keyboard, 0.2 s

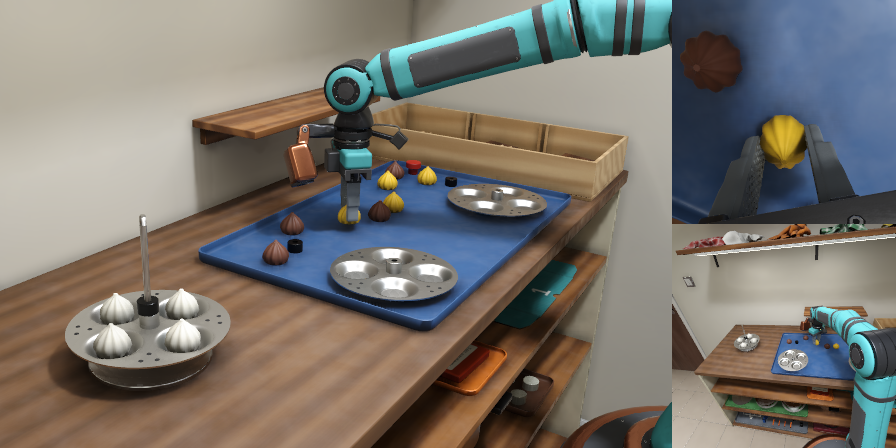R 39 453 1268, 1 100 0, 22 0 -98, 33. Camera 492, 1 35 94, 100 -3 0

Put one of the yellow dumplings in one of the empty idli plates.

> d23 r25 w14 q1 x1
